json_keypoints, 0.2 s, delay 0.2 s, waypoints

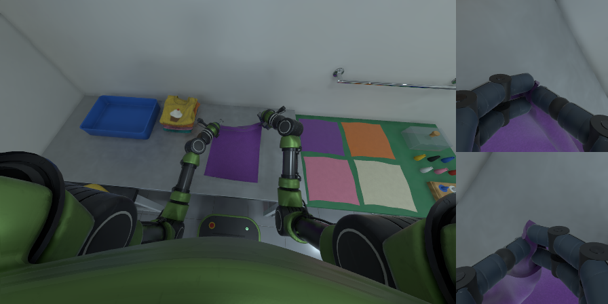R 643 -133 122, 52 9 -85, -54 -74 -41, 0, tips 0 -9 145, 12 4 146, -12 6 146. L 620 112 88, 75 -9 -66, 46 -64 61, 0, tips 0 8 143, 12 -7 145, -12 -7 144. Base. Head 5 62. Camera 97 6 784, 47 4 -88, 9 -100 0
{"right": {"points": [579.7, -143.8, 223.7, 648.1, -126.0, 126.1, 637.3, -140.7, 118.0], "thumb": [0.0, -9.5, 145.2], "index": [11.5, 4.4, 146.4], "middle": [-11.5, 5.8, 146.5]}, "left": {"points": [530.3, 122.6, 166.8, 624.6, 105.5, 94.0, 615.4, 118.4, 81.8], "thumb": [0.0, 8.1, 142.9], "index": [11.5, -7.0, 144.5], "middle": [-11.5, -7.2, 144.4]}, "base": [0.0, 0.0, 0.000], "head": [0.089, 1.083]}

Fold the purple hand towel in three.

{"right": {"points": [602.0, -140.9, 195.8, 670.3, -123.3, 98.1, 659.4, -138.1, 89.9], "thumb": [0.0, 6.6, 137.4], "index": [11.5, -7.8, 140.3], "middle": [-11.5, -7.0, 140.6]}, "left": {"points": [548.3, 124.0, 146.8, 637.4, 108.1, 67.4, 626.6, 119.8, 55.4], "thumb": [0.0, -0.3, 138.8], "index": [11.5, -1.2, 142.0], "middle": [-11.5, -1.5, 141.6]}, "base": [-0.6, 0.1, 0.000], "head": [0.098, 1.084]}
